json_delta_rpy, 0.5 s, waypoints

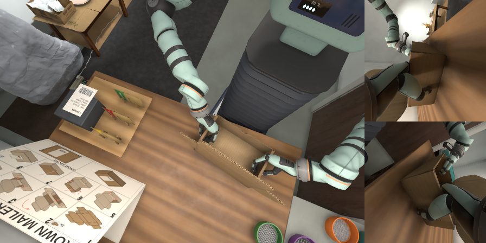R 450 -109 15, 38 -1 -93, 5 100 1, 6, tips 12 29 104, 17 47 103, 4 48 104. L 455 107 28, 57 -23 -79, 13 97 -19, 4, tips 12 -33 101, 14 -49 103, 3 -50 102. Base. Camera 633 -72 662, -27 -20 -94, -56 83 -2

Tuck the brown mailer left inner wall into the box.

{"right": {"position": {"x": 0.5, "y": -2.1, "z": -8.9}, "rotation": {"roll": -0.5, "pitch": 0.3, "yaw": 0.0}, "grip": 0.00, "thumb": {"thumb_x": 2.2, "thumb_y": 8.1, "thumb_z": -2.4}, "index": {"index_x": -0.2, "index_y": -0.8, "index_z": 0.8}, "middle": {"middle_x": 0.0, "middle_y": -0.6, "middle_z": -0.2}}, "left": {"position": {"x": 1.0, "y": 1.3, "z": -2.4}, "rotation": {"roll": 0.9, "pitch": -0.1, "yaw": 0.8}, "grip": 0.00, "thumb": {"thumb_x": 3.1, "thumb_y": -23.2, "thumb_z": -10.9}, "index": {"index_x": 2.6, "index_y": 17.3, "index_z": -7.0}, "middle": {"middle_x": 1.2, "middle_y": 6.3, "middle_z": -2.0}}}
